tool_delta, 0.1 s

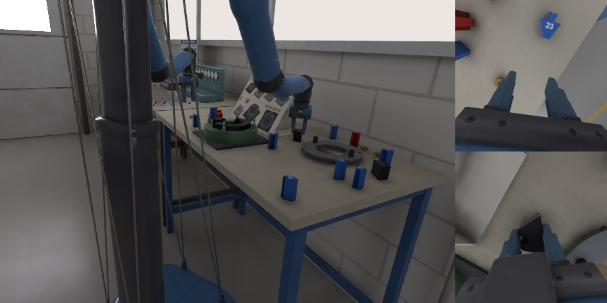R 339 354 1295, 7 97 23, 95 0 -31, 37. L -193 275 1536, 0 100 0, -75 -1 -67, 48. Base. Camera 402, 1 34 94, 100 -4 0

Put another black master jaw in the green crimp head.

R502501489500500500489 L500500500 B500500500
